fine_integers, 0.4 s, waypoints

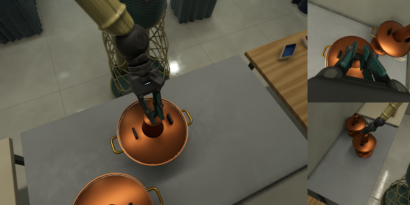R 701 -202 327, 61 1 -79, 2 -100 1, 18. Base. Camera 906 -309 882, -39 20 -90, 42 91 2
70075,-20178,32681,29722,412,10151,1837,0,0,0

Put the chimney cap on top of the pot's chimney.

70068,-20207,31887,29816,484,10282,0,65,0,-3
